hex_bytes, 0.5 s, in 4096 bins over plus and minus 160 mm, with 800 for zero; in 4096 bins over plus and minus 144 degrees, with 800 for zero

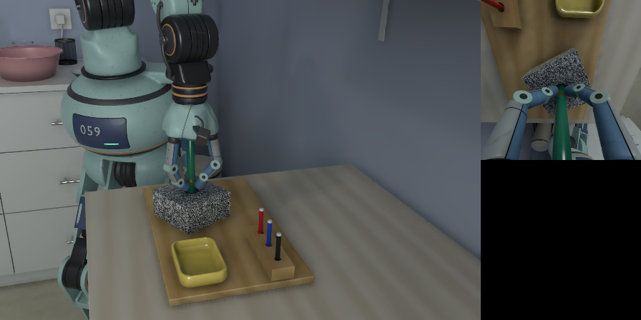R -79 365 786, 0 100 0, -98 0 20, 12, tips 0 -13 146, 13 8 146, -12 6 146. Base. Camera 446, 1 38 93, 100 -2 0

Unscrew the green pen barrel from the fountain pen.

7FF8026CC800800851C9880078280285583280D79D847800800800800
